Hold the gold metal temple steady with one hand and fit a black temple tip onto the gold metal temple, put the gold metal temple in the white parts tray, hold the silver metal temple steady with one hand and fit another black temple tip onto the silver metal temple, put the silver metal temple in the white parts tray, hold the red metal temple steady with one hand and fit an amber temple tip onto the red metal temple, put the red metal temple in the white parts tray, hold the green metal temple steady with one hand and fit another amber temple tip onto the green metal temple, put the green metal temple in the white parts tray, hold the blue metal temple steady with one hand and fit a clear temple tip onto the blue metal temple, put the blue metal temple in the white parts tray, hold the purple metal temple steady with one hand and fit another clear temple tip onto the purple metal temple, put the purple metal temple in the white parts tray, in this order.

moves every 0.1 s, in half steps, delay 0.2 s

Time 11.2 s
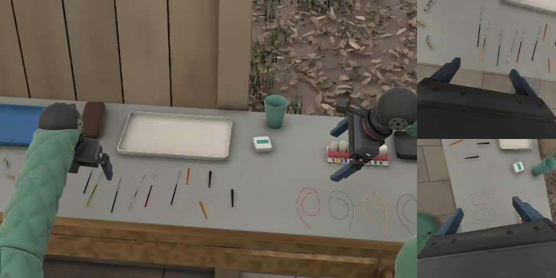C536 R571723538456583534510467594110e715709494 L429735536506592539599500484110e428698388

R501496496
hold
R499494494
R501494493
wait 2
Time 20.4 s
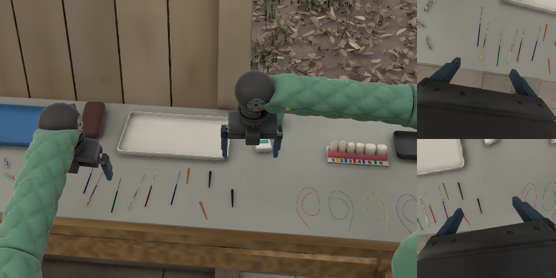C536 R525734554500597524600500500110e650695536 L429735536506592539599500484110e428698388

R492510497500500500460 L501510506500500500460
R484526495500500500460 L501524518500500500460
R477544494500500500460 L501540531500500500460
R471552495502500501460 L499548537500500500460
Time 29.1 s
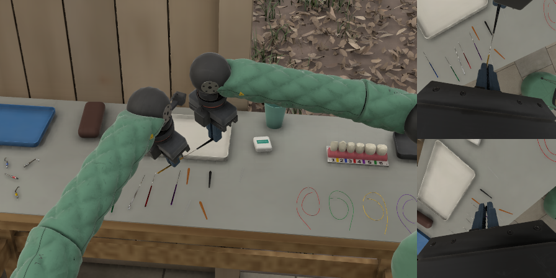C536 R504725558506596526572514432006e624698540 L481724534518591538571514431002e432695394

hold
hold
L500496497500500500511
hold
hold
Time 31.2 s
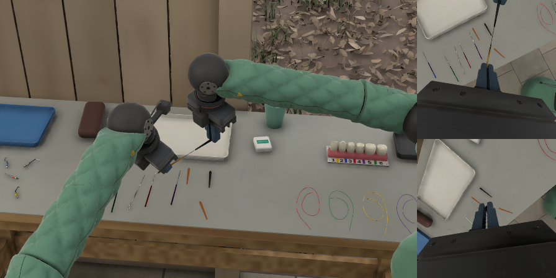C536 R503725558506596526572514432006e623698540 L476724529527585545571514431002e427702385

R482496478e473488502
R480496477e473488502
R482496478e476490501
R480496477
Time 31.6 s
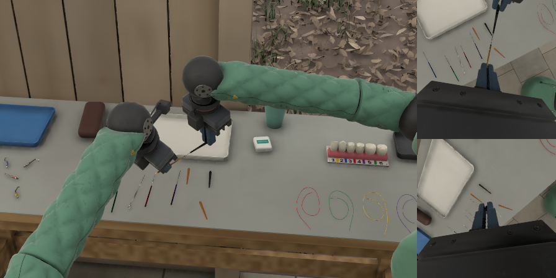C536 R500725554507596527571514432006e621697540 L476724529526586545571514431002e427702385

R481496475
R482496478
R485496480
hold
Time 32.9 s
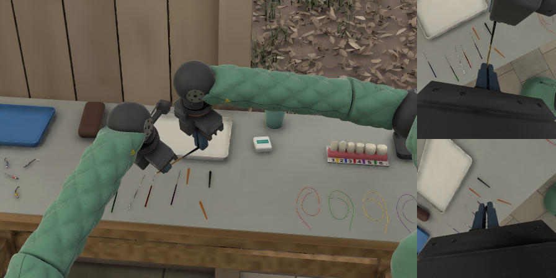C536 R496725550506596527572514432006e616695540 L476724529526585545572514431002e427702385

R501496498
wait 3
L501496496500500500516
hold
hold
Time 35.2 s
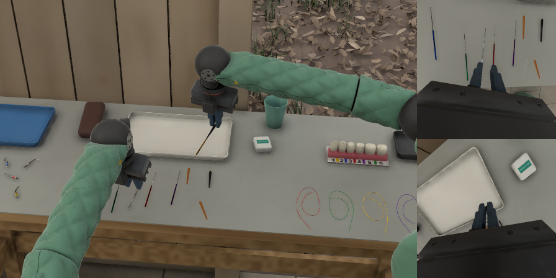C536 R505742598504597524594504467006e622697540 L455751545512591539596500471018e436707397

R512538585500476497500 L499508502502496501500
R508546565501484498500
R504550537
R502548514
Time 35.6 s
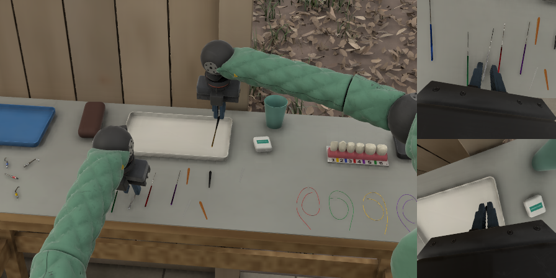C536 R507751619503597523599500487006e615698540 L454758548509592539597500478018e439709399

R502538501
R500522497500500500510
R500506497500500500508
hold
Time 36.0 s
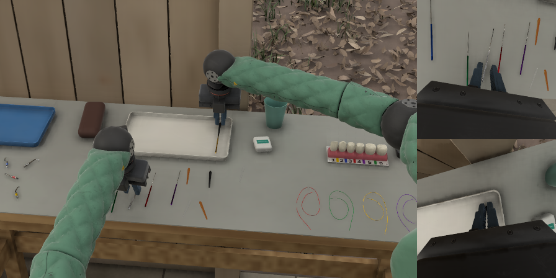C536 R508761624502597523599500490006e613702539 L454758548509592539598500478018e439709399

hold
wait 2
R501478496
R499460492500500500514
R497446478
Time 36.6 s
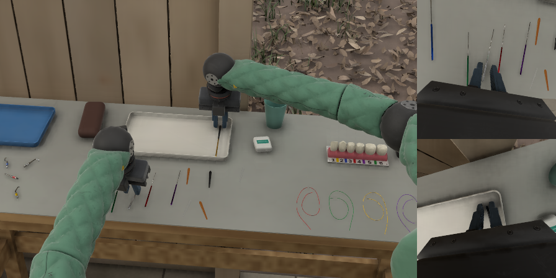C536 R508762624502597523599500490014e612702539 L453757548509592539598500478018e438709399

R494448459500498500500
R492464433502498501500
R488482412503498500500
R488496399501496498500
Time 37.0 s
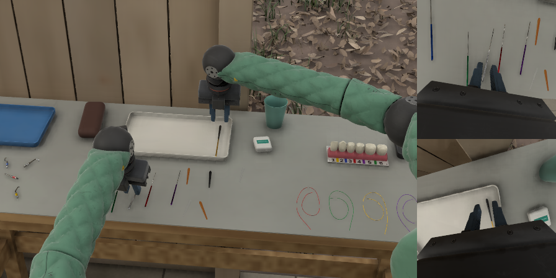C536 R508754620502597523600500490028e615699540 L454757548509592539598500478018e438709399

R484498394500496500500
R487498393500498500500e511506499
R485496392500498500500
R486496398500496500500
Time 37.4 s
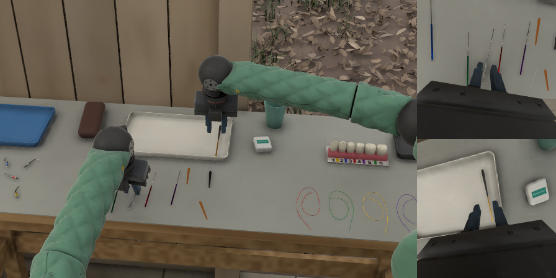C536 R505753601502597525600500492028e622700539 L454757548509592539598500478018e439709399

R487500400500496500500
R489504413
R490512429501498498500
R494520459
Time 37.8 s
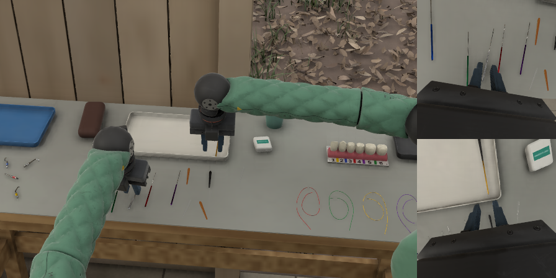C536 R502752581501597526600501494028e626700539 L454757548509592539598500478018e439710399

R496526482
R500518497
hold
hold
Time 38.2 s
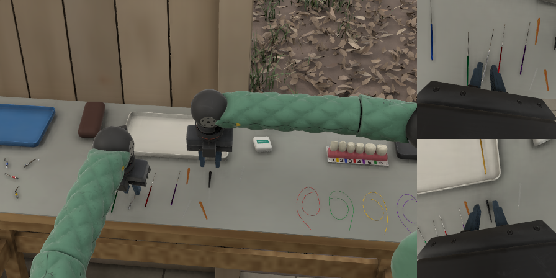C536 R501758572501596527600500495028e626703539 L454758548509592539598500478018e439710399

L501496496
hold
hold
R500510503500500500492 L502510507
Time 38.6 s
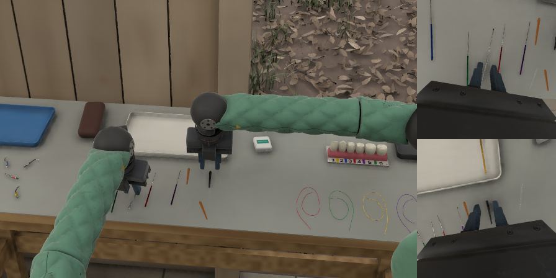C536 R501758572501596526600500495028e626703539 L454757548509592539598500478018e439710399

R502522507500502500500 L505522514
R504526508 L506526512
R503518505 L503518505
R500508500 L501508498
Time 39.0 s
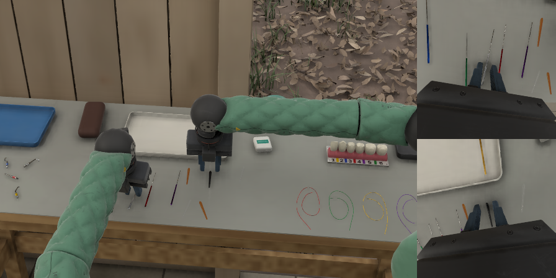C536 R501761573501596526600500495028e626704539 L454761550509592539598500478018e440711400

R500502497 L500502497
hold
hold
hold
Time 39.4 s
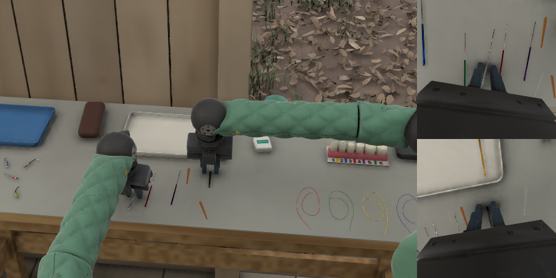C536 R501763574502596526600500495020e626705539 L454763550509592539598500478018e441712401

R501498498500500500480 L500500497500500500482
hold
hold
hold
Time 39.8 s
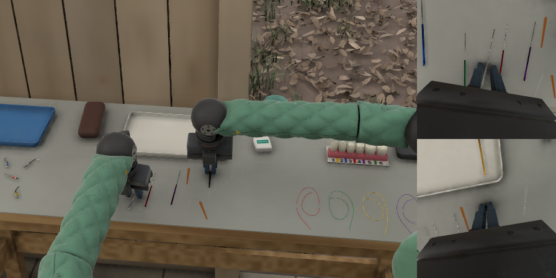C536 R501763574501596526600500495006e626705538 L454763550509591539598500478018e441712401

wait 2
R500492497 L500494497
R500482497 L501482496
R500464497500508503500 L504462495499506502500
R504446495502520504500e488486503 L510442490500514503500
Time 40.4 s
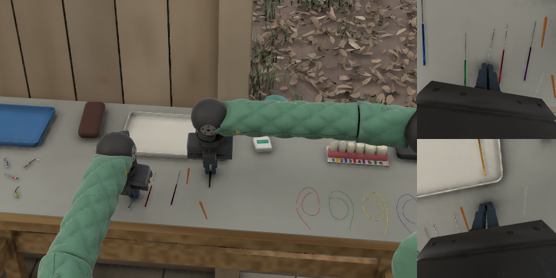C536 R501763574502597526600500495006e626705538 L454763550509592539598500478002e441712401

R509436492501528506500 L524432483502520504500
R511434486501534506500 L539426472503526505500
R515434484501534506500 L554424466502532507500
R518438481503534505500 L561424461502534507500
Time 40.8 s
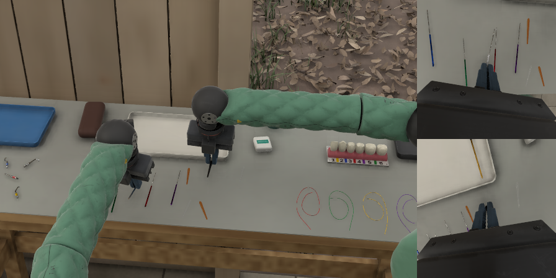C536 R502753573502596526598503480006e626701539 L457752548511592539595502468002e439707400

R518436481503534505500 L562424460504534508500
R518436481503536505500 L562424460505532507500
R518434481502536507500 L558430462503530505500
R520436480502534507500 L549438467503526505500
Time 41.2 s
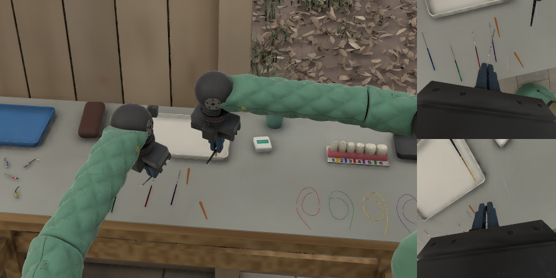C536 R506741570505596527590508457006e628698539 L470737541514591538584509447002e435701397

R519438479501532506500 L541450474502522504500
R515444481502530504500 L532464479502518501500
R506456482502524504500e486490502 L520476485502512501500
R492478478e478494503 L509486492e510510510
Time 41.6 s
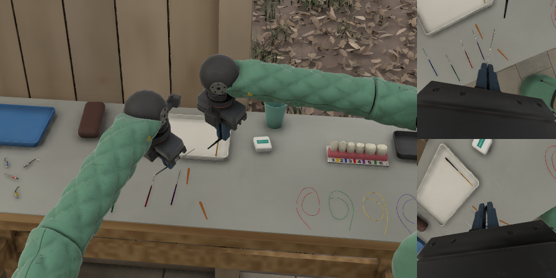C536 R510728566507596527576513437006e630696539 L479726535518591537574513434002e432696394

R484492478
R486500482
R492496491
hold
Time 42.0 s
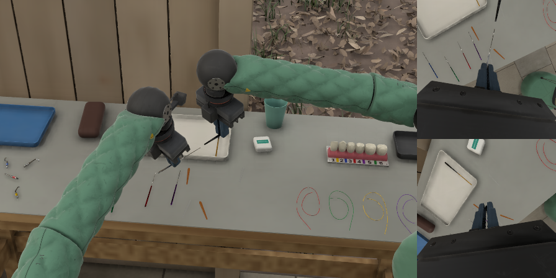C536 R508725563508596528571514431006e628694540 L481724534519591537571514431002e432696394

R501494496
hold
hold
hold
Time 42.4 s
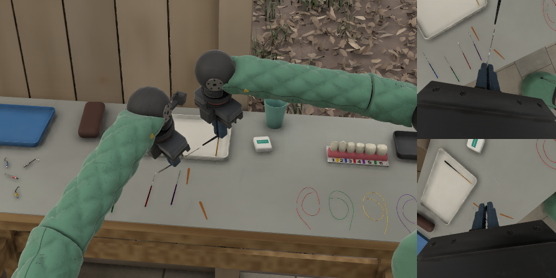C536 R507725562507596527571514431006e628694540 L481724534519591537571514431002e432696394

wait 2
R501498493501502498500
R499498489501506498500
R496498489
R496498492
hold
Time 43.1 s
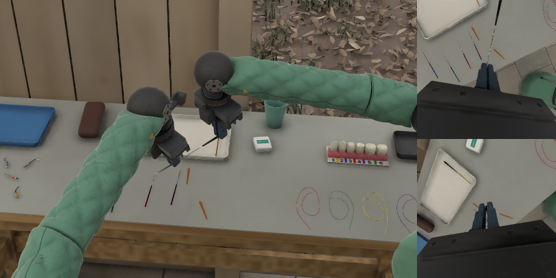C536 R507725561509596528570514430006e627694540 L481724534519591537571514431002e432696394

hold
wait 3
R500494497
hold
hold
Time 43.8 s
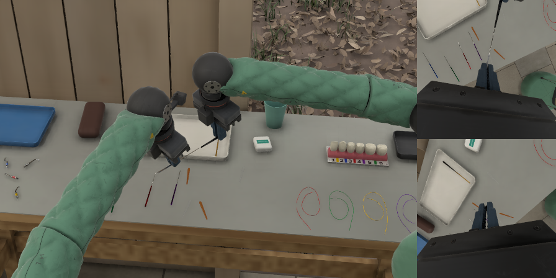C536 R507725561509596528570514429006e626694540 L481724534519591537571514431002e432696394

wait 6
R501496496
R498494493
R495494491
R493496489
hold
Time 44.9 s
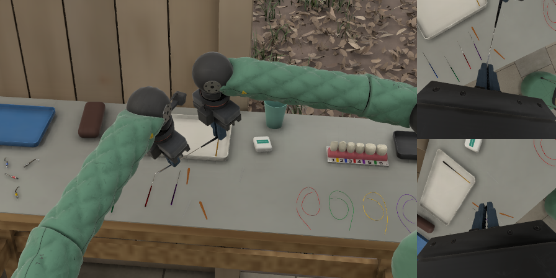C536 R507725560509596528570514429006e626694540 L481724534519591537571514431002e432696394

hold
hold
hold
hold
R495496493
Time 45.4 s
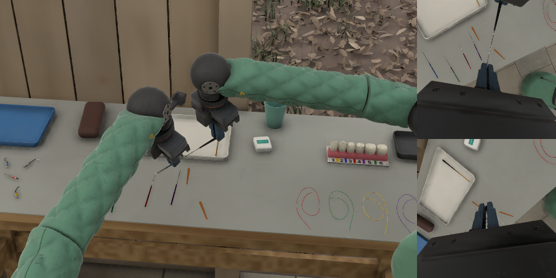C536 R506725559509596528570514429006e625694540 L481724534519591537571514431002e432696394

R493496489
R490496487
R490496487
R493496489
hold
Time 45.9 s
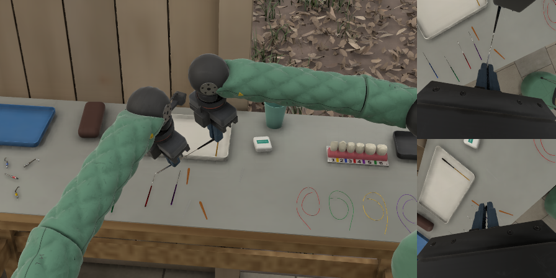C536 R504725558509596528570514429006e624694540 L481724534519591537571514431002e432696394

hold
L500496497500500500511
hold
hold
hold
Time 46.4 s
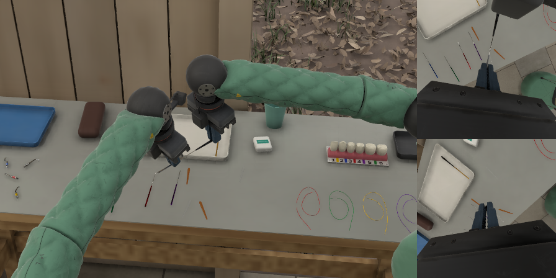C536 R504725557509596528569514429006e623694540 L481724534519591537571514431002e432696394

L499498494503500500500
L485498480510502490500
L472500468518502484500
L469500471514502485500
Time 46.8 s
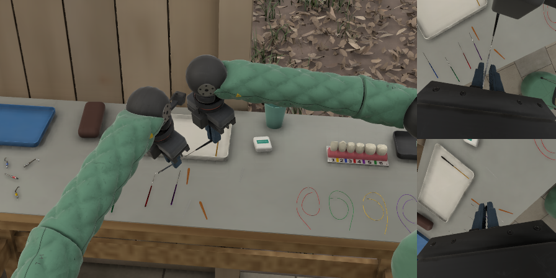C536 R503725557509596528570514429006e623694540 L481724534519591538571514431013e432696394

hold
hold
R503498500 L504498498
hold
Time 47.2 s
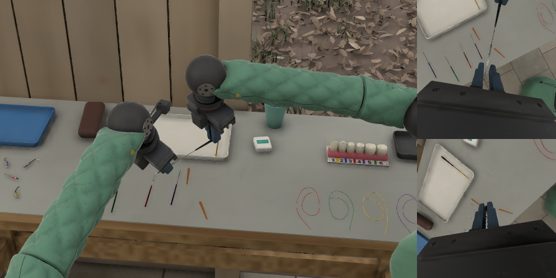C536 R503725557509596528569514429006e623694540 L476724529527585545571514431013e427703386

L498496496501500498487
R499494494
hold
hold
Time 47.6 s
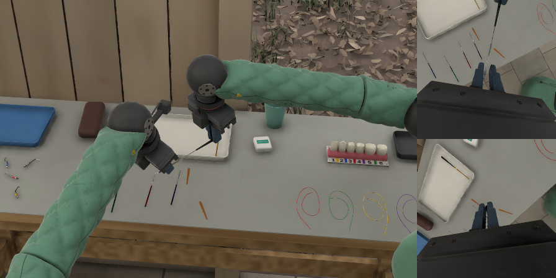C536 R504725557509596528570514430006e623694540 L476724530527585545571514431013e427703386

R497496495
R490496487
R485496480
R482496478
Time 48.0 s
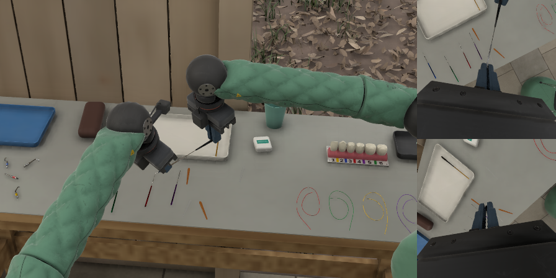C536 R503725557509596528569514429006e623694540 L476724530527585545571513431002e427703386

R480496477
R482496478e476492501 L502496497502500501500
R480496477e476486501
R480494474e476484501 L507496501
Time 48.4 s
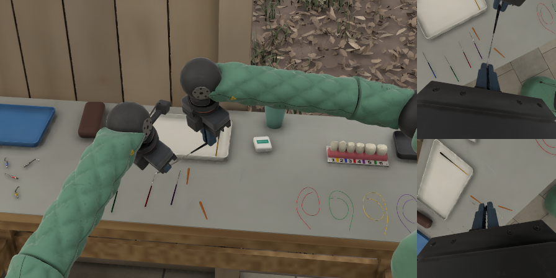C536 R500725554509596528569514429006e620695540 L476724529527586544571513431002e427703386

R481494475e474494500
R483496479e477502500
R487496485e480506500
Re487504500
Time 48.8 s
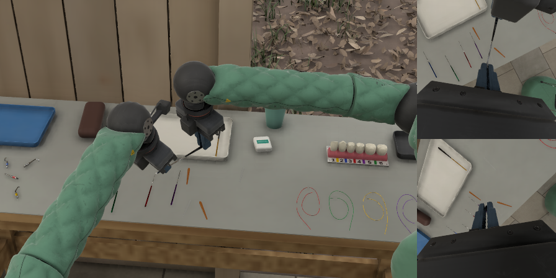C536 R497725550510595528569514429006e617691540 L476724529526586545571514431002e427703385

hold
hold
hold
hold
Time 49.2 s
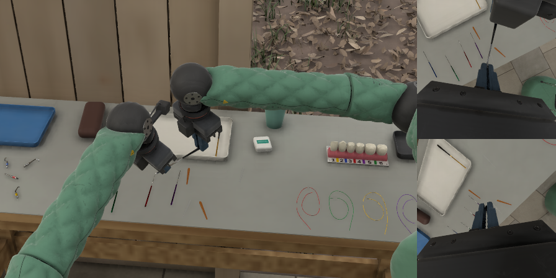C536 R496725550510595528569514429006e616691540 L476725529526586544571514431002e427703385

R498496493
R500496497
R501496498
R503496500
R504496498
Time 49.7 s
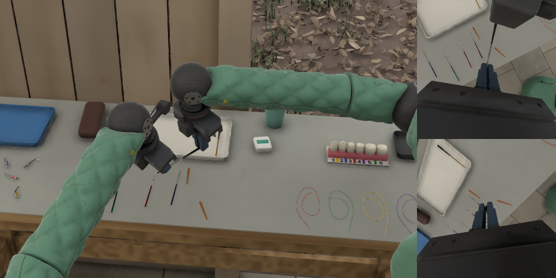C536 R496725550510595528569514429006e616690540 L476724529526586544571514431002e427703386

hold
R501496498 L500496497
hold
hold
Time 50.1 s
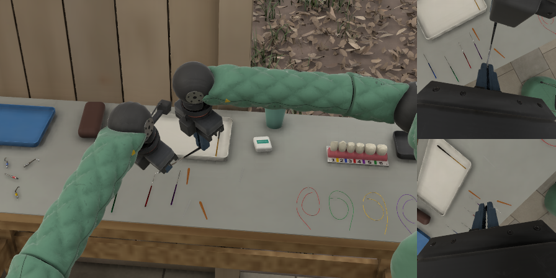C536 R497725550509596528570514430006e617691540 L477724530527585545571514431002e427703386

hold
L500496497500500500516
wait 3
L501496496
hold
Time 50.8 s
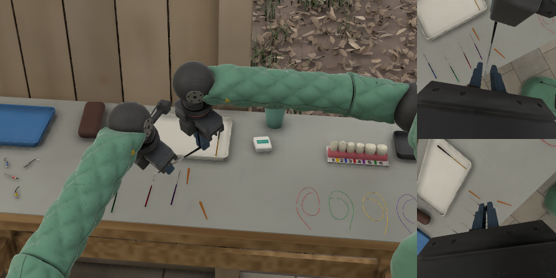C536 R497725550509596528569514429006e617691540 L476724530527585545571514431018e427703386

R505500504 L496490492498498499500
R515506517 L487478487498492499500
R520514536500498500500 L476482491496486499500
R518520555500494500500 L471504505492478497500
R512526573498486499500 L473534525490472497500
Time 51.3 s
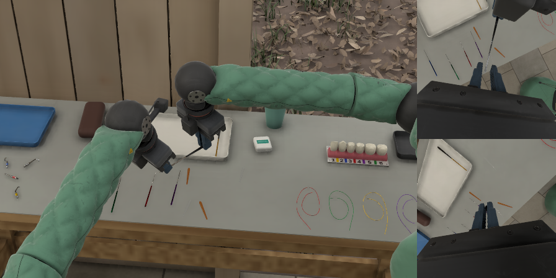C536 R499726553509596528570514430006e618691540 L474722528525586545574513434018e427702385

R508532590498476496500 L472558539488468496500
R505532598497470495500 L477570546490466497500
R503530599497468495500 L480572545490464497500
R502528601499468494500 L480570545491464498500
